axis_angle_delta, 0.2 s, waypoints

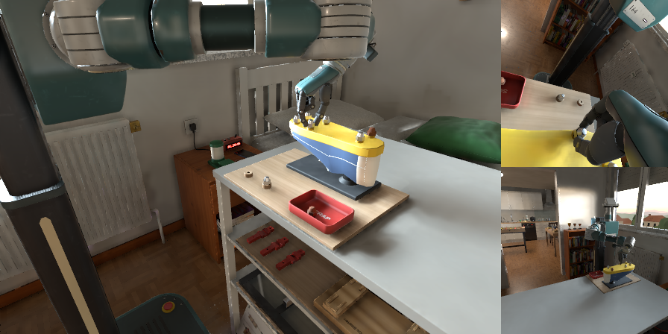R 508 -200 162, 0 0 -100, -89 46 0, 4, tips 15 34 124, 15 61 125, 7 45 63, -11 43 56, -22 42 51. Base. Camera -50 -673 397, 54 71 -45, 79 -61 -4

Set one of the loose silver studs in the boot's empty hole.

position: 0.0 0.0 -0.1; rotation: 0.00 0.00 -1.00 22.5; gripper: 0.0; thumb: 0.1 1.5 -0.5; index: 0.2 -1.5 -0.5; middle: 0.0 0.0 0.0; ring: 0.0 0.0 0.0; little: 0.1 -0.2 0.1
base: 0.0 0.1 0.0
